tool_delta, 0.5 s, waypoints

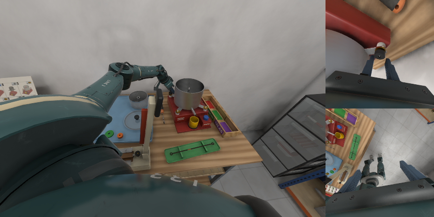R 365 35 58, 0 100 0, 77 0 -63, 110. L 71 458 690, 47 85 24, -45 0 89, 31. Base. Head 39 43. Camera 1422, 0 68 73, 100 0 0

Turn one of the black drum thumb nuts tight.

R500499500 L519502489500500500499 B500500500 E500500
